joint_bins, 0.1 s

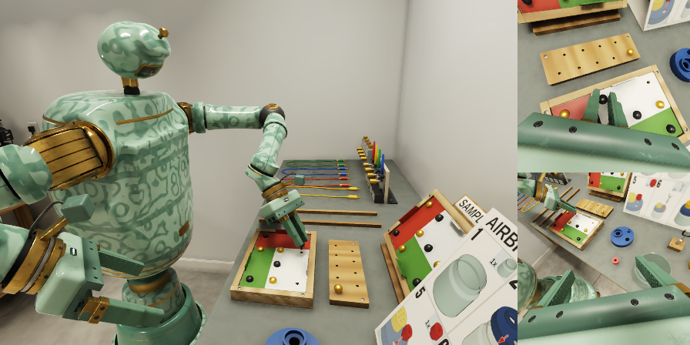R joints -64 49 78 137 135 -74 159, 292 -384 198, 53 52 -67, 70 -72 -1, 110. L joints 96 19 -110 110 -156 68 60, 489 -22 68, 50 -32 -80, -53 -85 0, 16. Torso joints 323. Base. Camera 542 -675 474, -21 92 -32, 98 20 -7

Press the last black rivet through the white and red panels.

128 128 128 128 128 128 128 255 128 128 128 128 128 128 128 1 128 128 128 128
